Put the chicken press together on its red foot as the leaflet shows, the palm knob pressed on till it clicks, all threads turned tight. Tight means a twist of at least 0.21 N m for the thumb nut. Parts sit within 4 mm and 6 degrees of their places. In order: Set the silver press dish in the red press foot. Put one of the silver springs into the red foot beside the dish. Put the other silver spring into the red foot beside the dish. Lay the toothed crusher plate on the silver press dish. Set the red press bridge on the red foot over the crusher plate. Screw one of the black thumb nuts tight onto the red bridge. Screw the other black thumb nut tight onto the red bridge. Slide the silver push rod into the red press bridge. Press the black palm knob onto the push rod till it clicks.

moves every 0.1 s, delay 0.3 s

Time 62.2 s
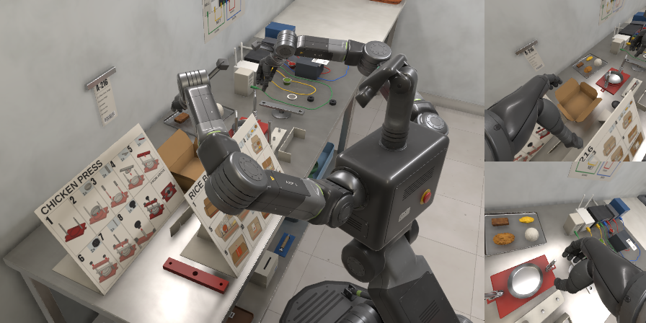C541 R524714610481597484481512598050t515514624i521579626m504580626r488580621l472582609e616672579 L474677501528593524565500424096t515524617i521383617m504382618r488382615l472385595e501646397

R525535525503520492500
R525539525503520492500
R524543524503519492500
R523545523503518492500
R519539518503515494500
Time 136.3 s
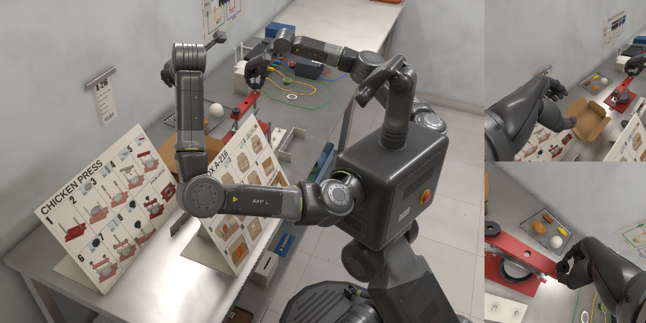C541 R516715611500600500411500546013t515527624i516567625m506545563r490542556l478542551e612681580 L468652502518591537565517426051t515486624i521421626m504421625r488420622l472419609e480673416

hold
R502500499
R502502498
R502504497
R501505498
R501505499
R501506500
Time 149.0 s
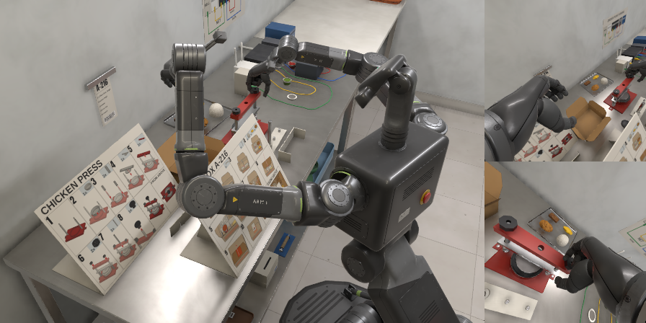C541 R518719606500600499410500544026t515517624i516573625m506543574r490541565l479539559e617684582 L468652502518591537565517426051t515486624i521421626m504421625r488420622l472419609e480673416

Ri500499500
Ri501498500
R501498499
hold
Rt500502500i500498500
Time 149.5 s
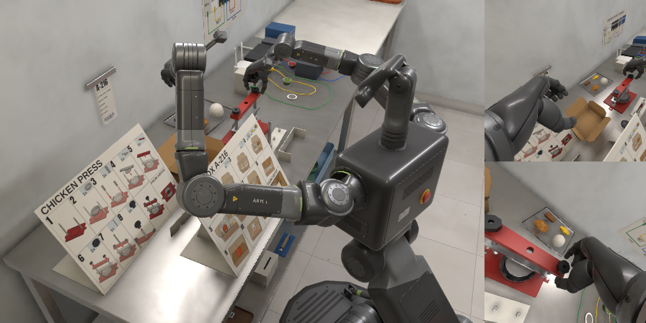C541 R516719611500600499411500545028t515517624i515578625m506543574r490541565l479539559e613684581 L468652503518591537565517426051t515486624i521421626m504421625r488420622l472419609e480673416

Rt500505500i500495500
hold
Rt500504500i500495500
Rt500503500i500496500
Rt500503500i500495500
Rt500503500i500495500
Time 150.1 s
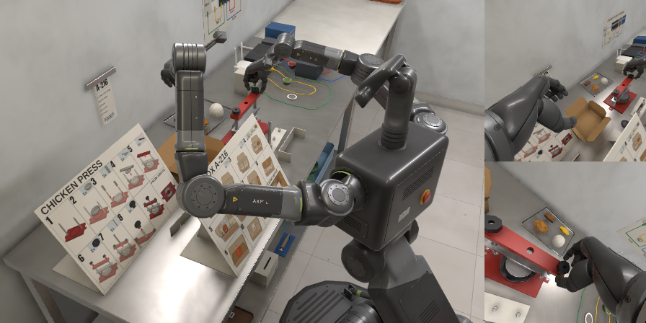C541 R516719611500600499411500545022t515521624i515573625m506543574r490541565l479539559e613684581 L468652503518591537565517426051t515486624i521421626m504421625r488420622l472419609e480673416

Rt500504500i500495500
Rt500504500i500501500
R502499500t500504500i500501500
Rt500506499i501491498
Rt502519494i503477493m500500497r500500498l500501498
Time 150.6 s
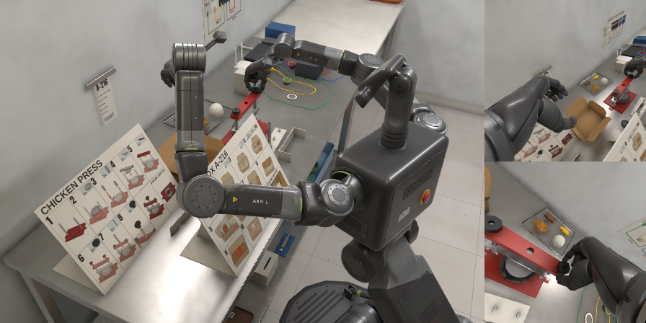C541 R516719611499600499411500545016t515525624i515568626m506543574r490541565l479539559e613684581 L468652502518591537565517426051t515486624i521421626m504421625r488420622l472419609e480673416

Rt503530488i505467487r500500497l501500497
Rt503533486i506466485m500500497l501500497
R502499500500502500500t503533486i506466485m500500497r500500497l501501497
R502499500500514500500m500500497r500500497l501500498
R502499500500527500500m500500497l500500498
R502499500500536500500m500500497r500500497l500500498
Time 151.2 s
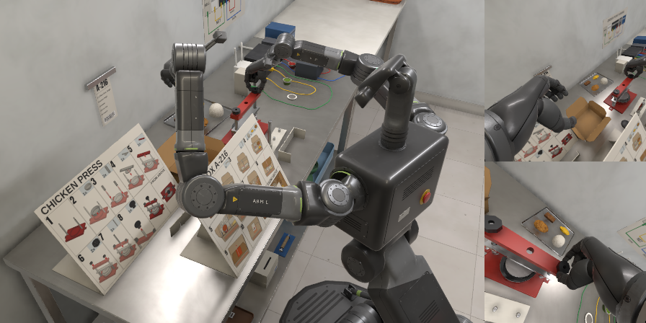C541 R516719611500600499411500545011t516528624i515566625m506543571r490541563l479539556e613684581 L468652502518591537565517426051t515486624i521421626m504421625r488420622l472419609e480673416

R502499500500538500500
R502498500500539499500m500500497r500501497l500501498
R502498500500538499500
R502498500500538499500
R502498499500538500500m500501498r499501499l500501499
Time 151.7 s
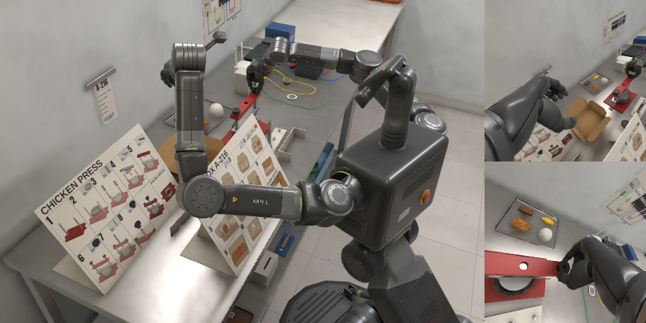C541 R516719611499600499440500580011t516529624i515567625m507544566r490541559l479540553e610680579 L468652502518591537565517426051t515486624i521421626m504421625r488420622l472419609e480673416

R502498499500539500500
R503498499500538500500
R503498499500535499500
R502498499500531499500
R503498499500525500500
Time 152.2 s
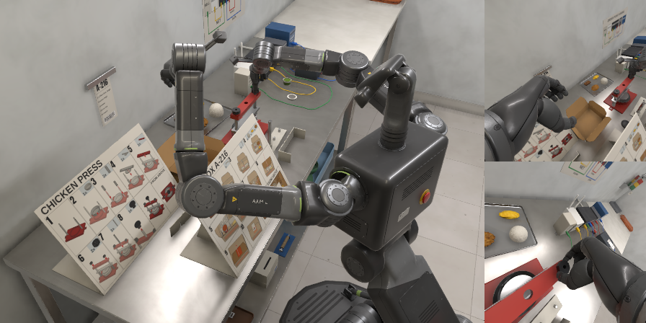C541 R516719611499600499505501600012t516529624i515567625m507545563r490542557l478541551e593677569 L468652503518591537565517426051t515486624i521421626m504421625r488420622l472419609e480673416

R503498498500515500500
R504498498500506500500
hold
hold
Rt503528489i505470488r500501499
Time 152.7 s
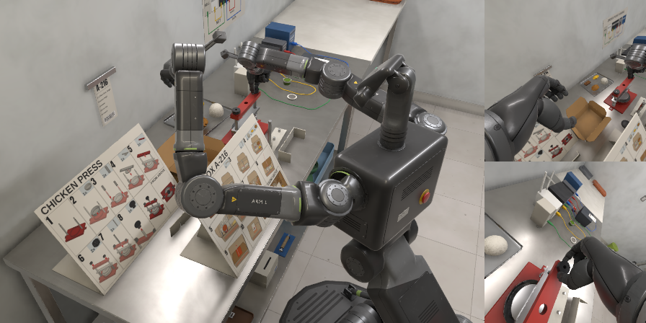C541 R515719611499600500538500592012t514529624i515566625m507545563r490542557l478541551e580679557 L468652503518591537565517426051t515486624i521421626m504421625r488420622l472419609e480673416

R503497498t501512497i502487497
R503498498t500499500i499500500r500499500
R503499499500498500500i499501500r500499500
R503499499499489500500t500498500i499501500
R502499500499480500500t500498500i500501500
R502499500499474500500t500495499i500503499m500500501r500500501l500500501
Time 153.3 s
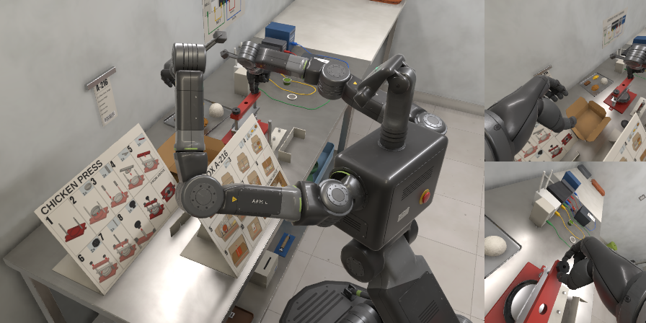C541 R516719611500600500539500592013t514528624i516568626m507545563r490542556l478541551e579680556 L468652503518591537565517426051t515486624i521421626m504421625r488420622l472419609e480672416

R502500500500469501500t500492500i500508499m500499505r500499504l501498502
R502499499500461501500i499507499m500500506l501498505
R502499499500454501500i499503500m500500506r500499507l500499504
R501499499499451501500i500499500m500500506l500500503
R501499500499450501500m500499505r500500504l500500502
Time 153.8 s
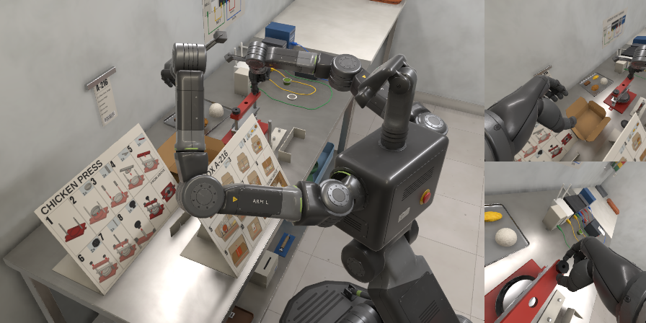C541 R516719611500600500509500600021t514522624i515573625m507544564r490541558l478541552e591677567 L469652503518591537565517426051t515486624i521421626m504421625r488420622l472419609e480673416

R501499500499450501500r500500502
R501499500500458501500t501500500l500500502
R501499500500475501500r500500501
R501499500500490501500l501500502
hold
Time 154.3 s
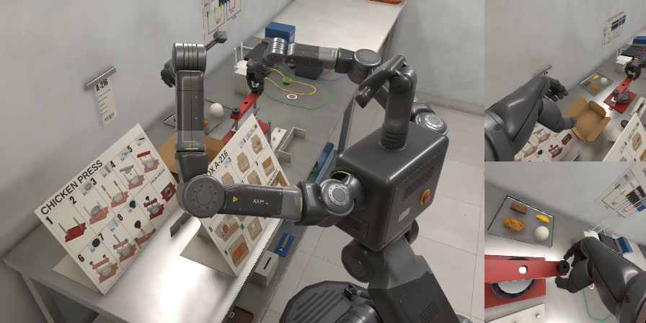C541 R516719611500600499431501572026t514518624i515575625m507543573r490540565l478539557e612680580 L468652503518591537565517426051t515486624i521421626m504421625r488420622l472419609e480673416

hold
Rt500502500i500499500m500500501
Rt500505500i500496500
hold
Rt500504500i500496500
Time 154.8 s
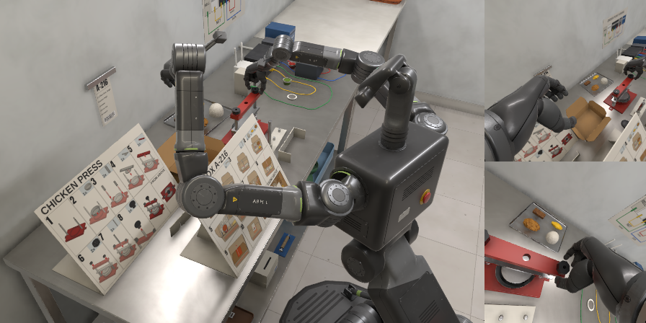C541 R516719611499600500421500561026t515518624i515575625m507543574r490540566l479539559e613681580 L468652502518591537565517426051t515486624i521421626m504421625r488420622l472419609e480673416

Rt500504500i500496500
Ri500496500
Rt500504500i500496500
Rt500504500i500496500
Rt500505499i500495499
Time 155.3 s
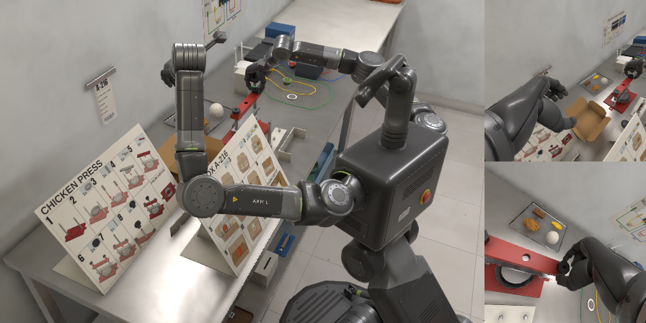C541 R516719611499600499421500562017t515524624i515570625m507543574r490540566l479539559e613681580 L468652502518591537565517426051t515486624i521421626m504421625r488420622l472419609e480673416

Rt501518495i502483495m500500497r500500498l500500498
Rt503530489i505471489r500500497
Rt504533487i506468486m500500497l501500497
R501499500500502500500t504534486i504468485m500500497r500500497
R501499499500511500500m500500497r500500497l501501498
R502499500500523500500i505468486m500500497l500500498
R503499501500530500500t506534486m500500497r500500497l500500498
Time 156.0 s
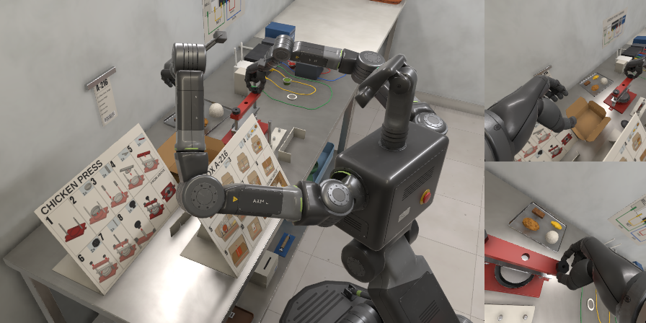C541 R516719611499600499421500562012t515527624i517566625m507543571r490540563l479539557e613681581 L469652503518591537565517426051t515486624i521421626m504421625r488420622l472419609e480673416

R503499501500532500500
R503498501500526500500t508533486m500500497r500501497l500501498
R504498501500519499500
R504498501500514499500
R504498501500512499500t510532487m500501498r500501498l500501498
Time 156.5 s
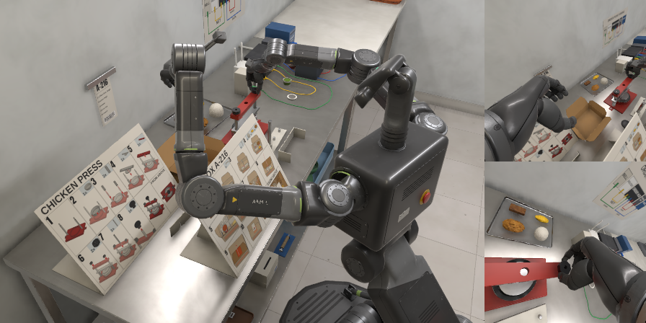C541 R515719610499600499449500586011t511529623i518566625m507543567r490540559l479540554e608679578 L468652502518591537565517426051t515486624i521421626m504421625r488420622l472419609e480673416

R505498501500512500500
R505498501500512500500
R505498501500512499500t511532487m500501499r499501499
R505498501500512499500
R505498501500512499500
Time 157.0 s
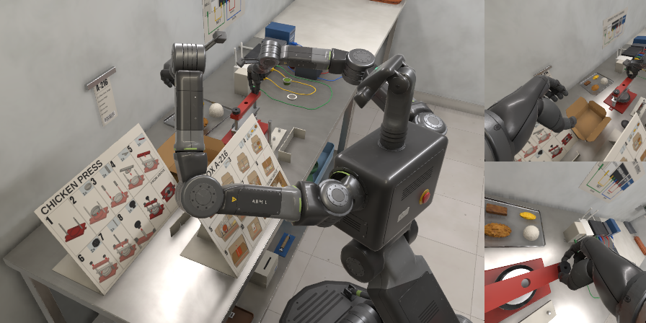C541 R515719610499600500471500596010t512529623i518565625m507544563r490542556l478541551e603677575 L468652503518591537565517426051t515486624i521421626m504421625r488420622l472419609e480672416

R505499501500512500500
R506499501500512500500t511531487r500501500
R506499501500512499500
R506498501499512499500
R502499499500498501500t512531486
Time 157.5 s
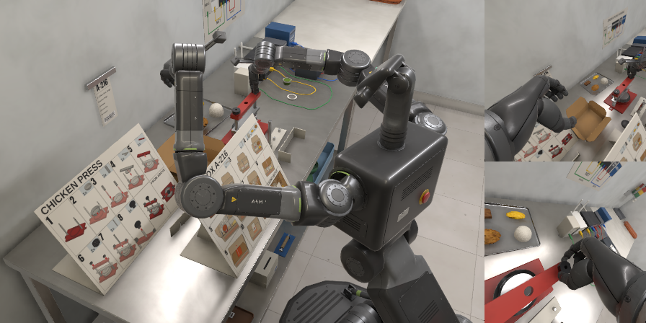C541 R515719611499600500488500599010t513530624i519565625m507545563r490542556l478541551e598677572 L468652502518591537565517426051t515486624i521421626m504421625r488420622l472419609e480672416

R503499499
hold
hold
hold
R503498500t507522492i501477491
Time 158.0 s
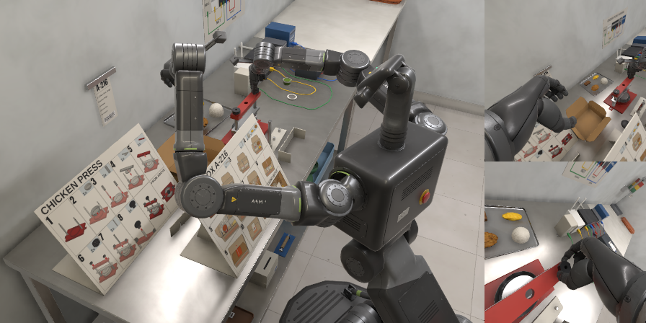C541 R515719611498600500490499599010t516530623i518565625m507545563r490543556l478541551e598677572 L469652503518591537565517426051t515486624i521421626m504421625r488420622l472419609e480672416

Rt502506498i500493498
Rt500499500i500501500
R503498499t500499500i500501500
Rt500499500i500502500
Rt500498500i500502500
Rt500492500i500506500m500499502r500499502l500499501
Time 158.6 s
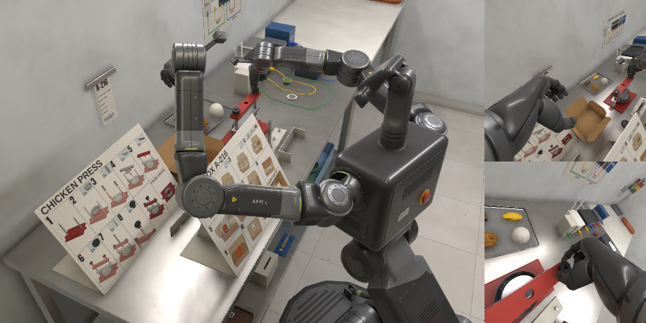C541 R515719611498600500490500599012t516528624i518566625m507545563r490543556l478541551e598677572 L468652502518591537565517426051t515486624i521421626m504421625r488420622l472419609e480673416

Rt499489500i498511500m500499506r500498504l500499503
Ri497511500r500499503
Ri497504500m500500506r500499506l501499506
R501499500i498499500m499500506l500500504
R502495500t500500501i499497500r500499505l500500503
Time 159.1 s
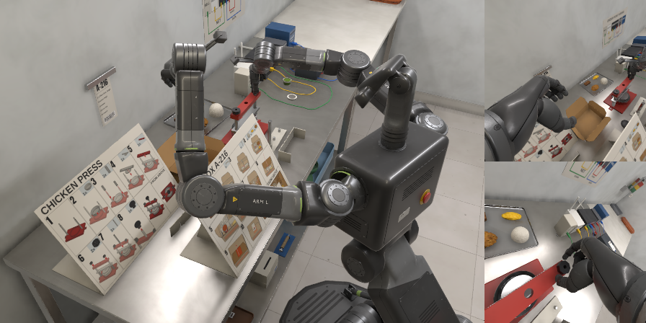C541 R515719611498600500490500600026t516519624i518577626m507544567r490541559l478540553e598677572 L469652503518591537565517426051t515486624i521421626m504421625r488420622l472419609e480673416

R502491500r500500502l500500502
R502488500500500500500m500500501r500500502
R502488499
R502491499
Rl501499501
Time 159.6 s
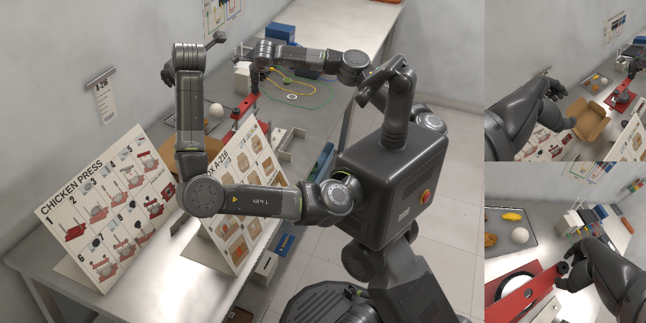C541 R515717611498600500490500600029t515516625i515577626m506544573r490540565l478540558e597676571 L468652503518591537565517426051t515486624i521421626m504421625r488420622l472419609e480673416

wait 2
R501499500i500501500m500500501
Rt500495501i501507501m500500509
Rt500485501i502514501m499509529
R502499500t500477499i506520500m499535546
Rt500477498i506518499m500559540
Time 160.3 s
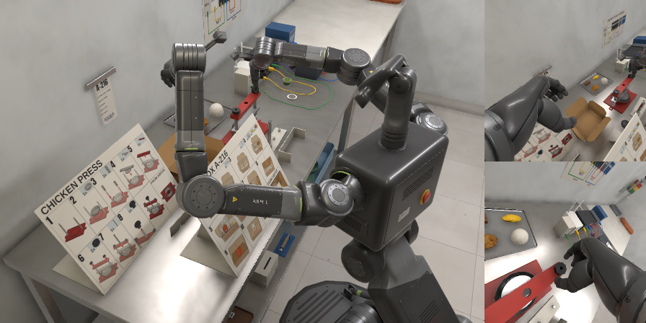C541 R515715611498600500490500600029t515517625i515577626m506544574r490540566l479539560e597675571 L468652503518591537565517426051t515486624i521421626m504421625r488420622l472419609e480673416

Ri505513498m501546522
Ri504507498m501528503
Ri502503499m501512499
Rt500499500
hold
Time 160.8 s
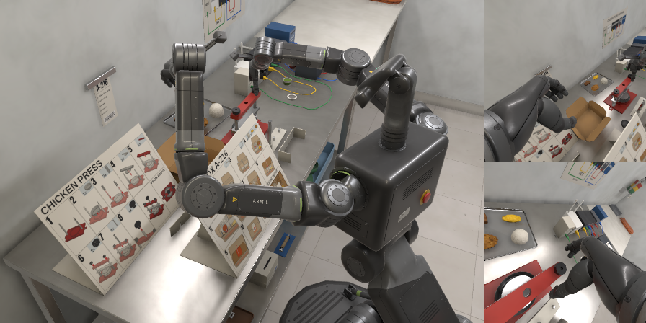C541 R515715611498600500490500599093t515490624i522603625m505595626r490540566l479539560e597675571 L468652502518591537565517426051t515486624i521421626m504421625r488420622l472419609e480673416

hold
R503494494500499500500t500509501i500496500m500495500
R506488486500498500500t500513501i500490500m500490500
R510483471500496500500t500514501i500490500m500488500
R514484459500495499500t500510501i500493499m500488500
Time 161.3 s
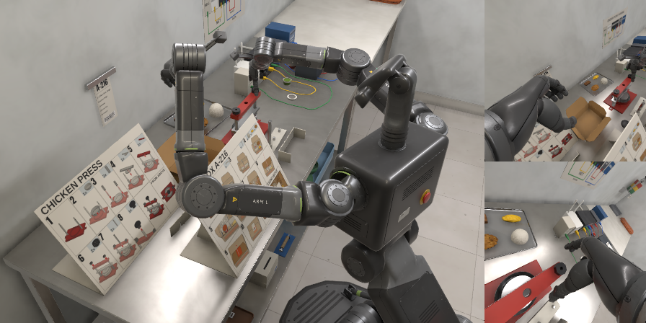C541 R515715611498600500490500599096t515488623i524604625m506606625r490540566l479539560e597675571 L468652502518591537565517426051t515486624i521421626m504421625r488420622l472419609e480673416

R517490451500493499500i500492499m500488500
R518499448500492499500i500489500m500488500
R518508448499491499500t500501498i500489500m500488500
R517514448499491499500t500507499i500488500m500488500
R517521452499492499500t500510500i500489500m500490500
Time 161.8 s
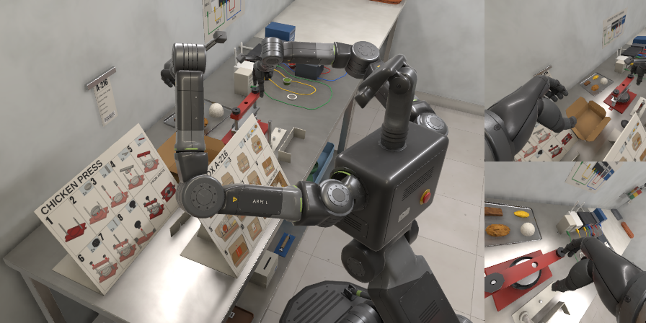C541 R520709594499600501482499598068t515505626i523588625m506588625r490540566l479539560e604670573 L469652502518591537565517426051t515486624i521421626m504421625r488420622l472419609e480673416

R516525457499493499500t500510500i500495500m500495500
R513525469499495499500t500511500i500497500m500497500
R509520480t500503499i500497499m500497499
R506512491t501513498i500491499m500492498r500500498l500501498
Rt500503500i501500500m500500501r500499500l500501500
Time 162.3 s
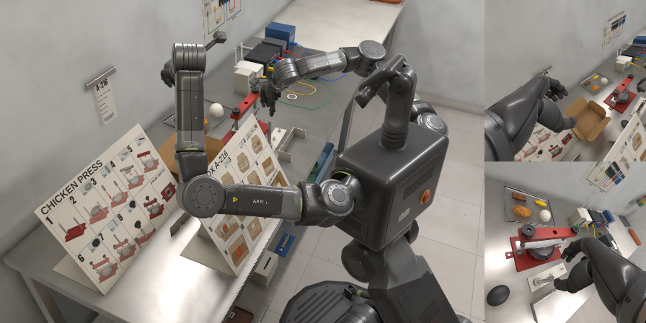C541 R528718572500600500470500595043t515515625i523573625m506573625r490540566l479539560e610670576 L468652502518591537565517426051t515486624i521421626m504421625r488420622l472419609e480673416

Rt500509499i500497500m500498500r500500499l500500499
R501499499t499498501i500504501m500504501r500500501l500500501
hold
R501503499t500502500i500496500m500496500
R500511500t500505500m500495500
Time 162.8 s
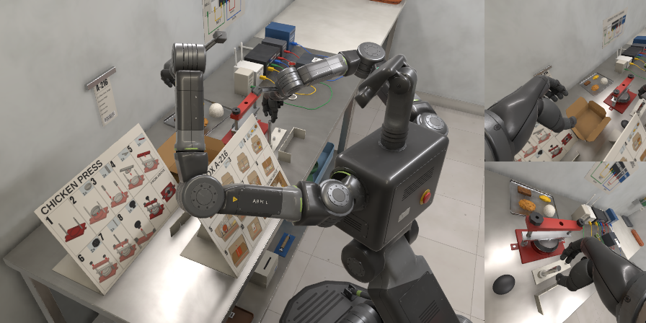C541 R529722569500600500468500595028t515525624i524569625m506569625r490540565l479539559e610672577 L468652503518591537565517426051t515486624i521421626m504421625r488420622l472419609e480673416

R500516500500499500500i500494500m500495500
R500515500t500504500i500495500m500495500
R501509500t500504500i500495500m500495500
R502505500500500501500i500494500m500495500
Rt500504500i500495500m500495500
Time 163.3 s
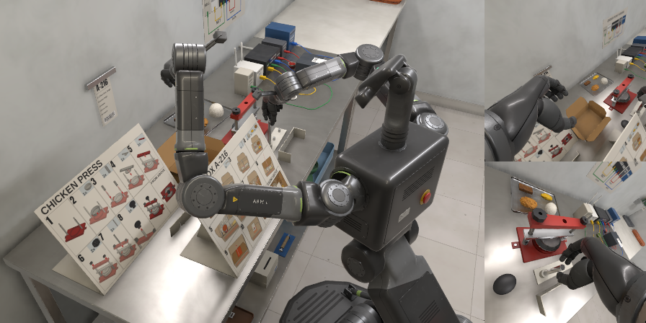C541 R529727568501600500468501595022t515528624i524565625m506566625r490540566l478539559e609674577 L468652502518591537565517426051t515486624i521421626m504421625r488420622l472419609e480673416

R501501500t500504500i500495500m500495500
Rt500504500i500494500m500495500
Rt500504500i500494500m500495500
Rt500502499i500498499m500499499
Rt500507498i499498498m500498498r500500499l500500499
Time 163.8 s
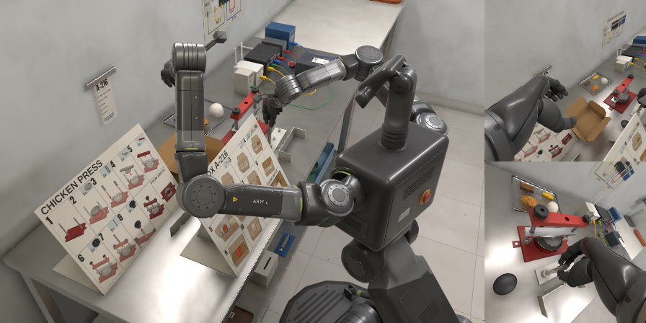C541 R529729568500600500468500595009t515533624i524557626m506558625r490540566l478539559e610676578 L468652502518591537565517426051t515486624i521421626m504421625r488420622l472419609e480673416

Rt501512496i498497498m500496497r500500497l501500497
Rt501513496i498495498m500494497
Ri499494498r500500497
R502497500r500500497l501500498
R502488500l500500498
